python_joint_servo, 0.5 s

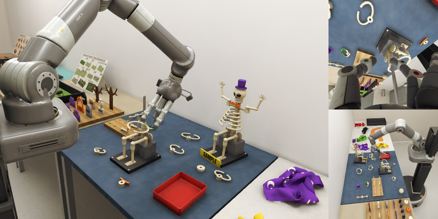R joints -33 45 -43 99 22 82 91, 560 84 208, -23 24 -94, -81 -59 5, 36, tips 0 -31 175, 30 124 157, 0 29 178, -30 124 157. Torso joints 835. Base. Camera -13 -755 636, 54 76 -37, 82 -56 5
arm.servo_j([-0.581, 0.788, -0.747, 1.736, 0.381, 1.435, 1.590])
arm.gripper.move(0.036)
arm.move_thumb(0.000, -0.031, 0.175)
arm.move_index(0.030, 0.124, 0.157)
arm.move_middle(0.000, 0.029, 0.178)
arm.move_ring(-0.030, 0.124, 0.157)
torso.move(0.835)
base.move(0.000, 0.000, 0.000)

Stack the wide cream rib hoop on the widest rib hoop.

arm.servo_j([-0.708, 1.002, -0.787, 1.517, 0.432, 1.077, 1.686])
arm.gripper.move(0.037)
arm.move_index(0.030, 0.125, 0.157)
arm.move_ring(-0.030, 0.125, 0.157)
